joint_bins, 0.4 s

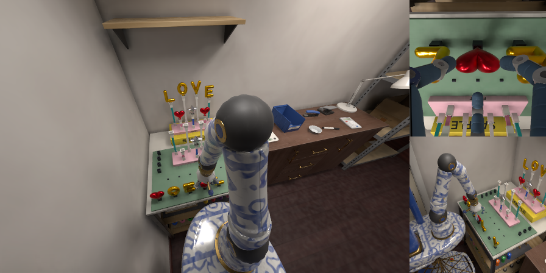R joints -12 15 -2 146 -8 9 -42, 360 45 121, 17 0 -98, 50 86 9, 65, tips 0 -40 146, 36 21 146, -35 20 147. Torso joints 587. Base. Head -14 45. Camera 19 131 814, 69 -17 -71, -24 -97 0

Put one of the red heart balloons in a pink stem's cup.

122 154 121 128 125 102 132 93 128 131 128 125 126 128 132 126 128 128 128 128 128 128 128
